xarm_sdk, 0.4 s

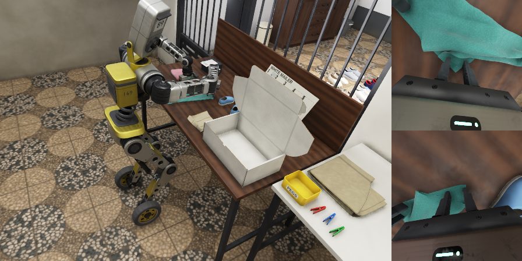R 547 46 795, 10 10 -99, 70 -71 0, 29. L 426 145 795, 1 -18 -98, -100 2 -1, 29. Base. Camera -437 -1236 1824, 44 63 -64, 86 -51 8
right.set_servo_cartesian([547.1, 46.3, 794.7, 179.9, -8.2, 44.6])
right.set_gripper_position(224)
left.set_servo_cartesian([425.8, 145.3, 795.0, -179.4, -10.2, -91.5])
left.set_gripper_position(223)
base.move(0.0, 0.0, 0.0)

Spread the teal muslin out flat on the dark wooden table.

right.set_servo_cartesian([547.3, 45.3, 791.7, 179.9, -8.2, 44.6])
right.set_gripper_position(186)
left.set_servo_cartesian([425.0, 146.1, 791.1, -180.0, -9.8, -91.4])
left.set_gripper_position(184)
base.move(-0.1, 0.0, 0.0)
